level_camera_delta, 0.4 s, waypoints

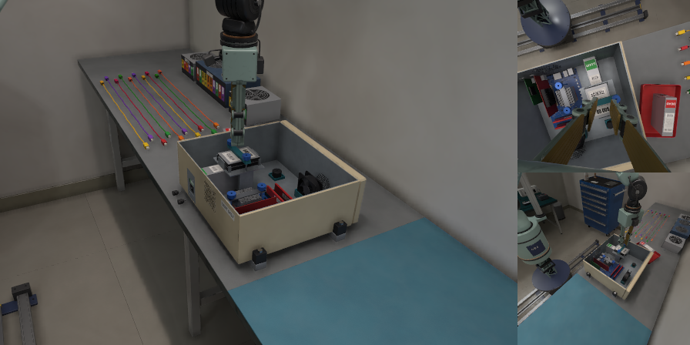R -33 524 1057, 0 100 0, -9 0 100, 33. Base. Camera 1512, 2 52 85, 100 -5 0

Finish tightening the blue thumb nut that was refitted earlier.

R493501512500438500500 B500500500
